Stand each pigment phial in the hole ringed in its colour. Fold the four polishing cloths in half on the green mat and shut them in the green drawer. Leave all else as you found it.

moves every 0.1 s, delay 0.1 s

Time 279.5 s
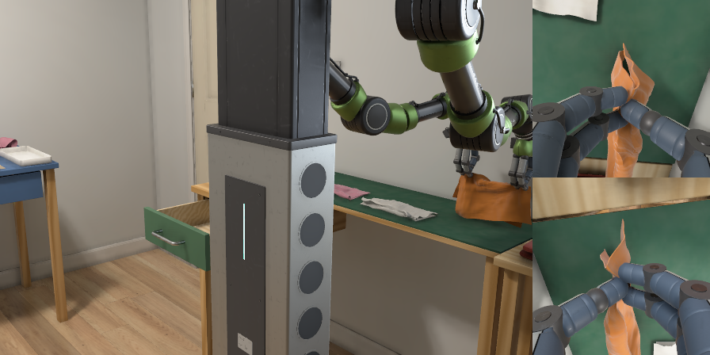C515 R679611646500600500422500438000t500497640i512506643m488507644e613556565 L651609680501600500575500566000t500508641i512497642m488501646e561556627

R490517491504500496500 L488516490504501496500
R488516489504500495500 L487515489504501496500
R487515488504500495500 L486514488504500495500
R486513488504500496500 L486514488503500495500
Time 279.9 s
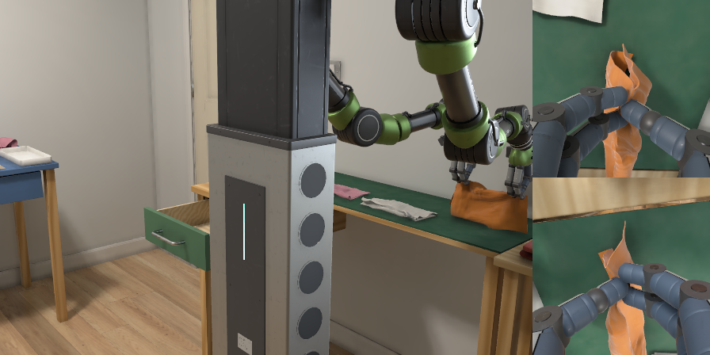C515 R676616643505600504422506438000t500497640i512506643m488507644e609562561 L647615677505600504575494565000t500508641i512497642m488500646e556563623

R485512488503500496500 L486514488503500496500
R485512488503500496500 L486514488503500496500
R485512488503500496500 L485514488504500496500
R485513488504500496500 L485514488504500496500
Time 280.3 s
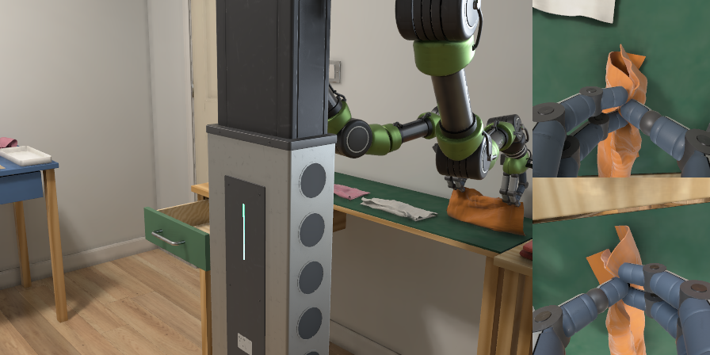C515 R672621640509599507422512438000t500497640i512506643m488507644e604569555 L643619673509599507575488565000t500508641i512497642m488500646e549570618

R485512487504500496500 L485513488504500496500
R485513487504500495500 L486513489503500496500
R485513487503500495500 L486514489503500495500
R485513488503500495500 L486515489503500495500
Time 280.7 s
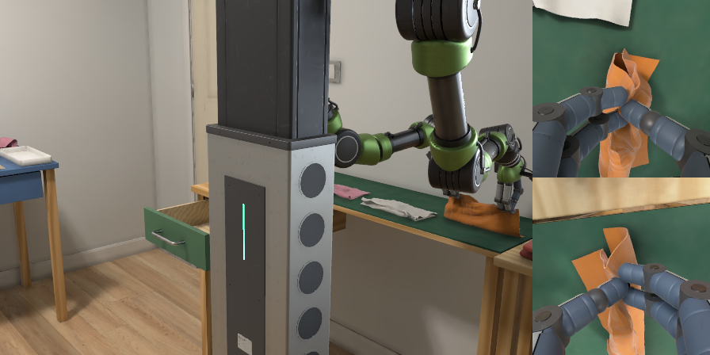C515 R668625636514598511423518439000t500497640i512506643m488507644e598575548 L639624670514598511574482565000t500508641i512497642m488500646e541575614

R486513488504500496500 L486515488504500495500
R486513489504500496500 L486515488504500496500
R486514488504500496500 L487515489504500496500
R486514488504500496500 L487515489504500496500
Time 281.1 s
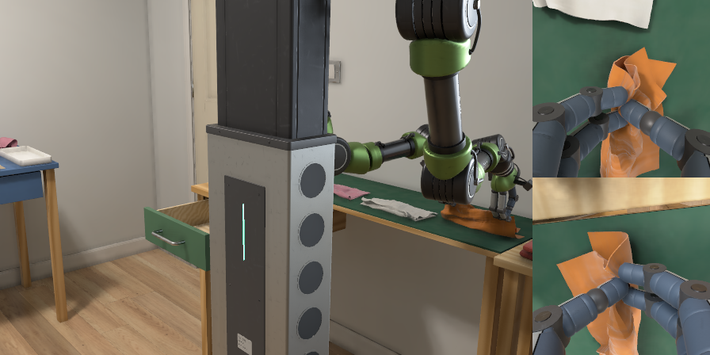C515 R664629633518597515424524440000t500497640i512506643m488507644e593579542 L635628666519597515573476564000t500508641i512497642m488500646e534580610

R486514488503500496500 L487515489504500496500
R485513488503500496500 L486514488503500496500
R485512488503500495500 L486512488503500495500
R484510487503500496500 L485510488503500496500
